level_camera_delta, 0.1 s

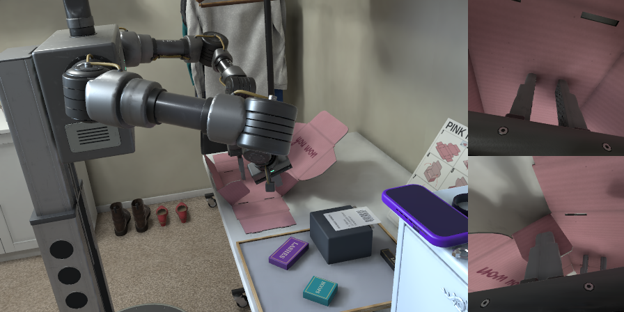R 82 604 1129, 26 81 53, -93 36 -9, 0. L -3 654 1282, 6 96 -28, 98 0 20, 26. Base. Camera 1491, -3 41 91, 100 8 0

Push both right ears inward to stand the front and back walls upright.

R479482483486498512540 L499509500500500500501 B500500500
